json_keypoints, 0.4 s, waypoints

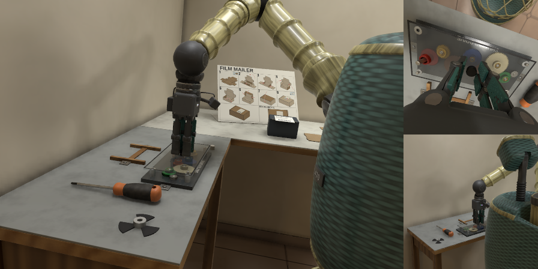R 507 -172 58, 1 -1 -100, 10 99 -1, 28. Base. Camera 405 589 293, 7 -97 -25, -99 -9 9
{"arm": {"points": [505.3, -170.4, 177.7, 504.5, -195.4, 57.9, 509.2, -147.9, 57.5]}, "base": [0.0, 0.0, 0.000]}

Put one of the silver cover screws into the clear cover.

{"arm": {"points": [505.7, -169.6, 182.6, 504.8, -194.8, 62.9, 509.5, -147.6, 62.3]}}
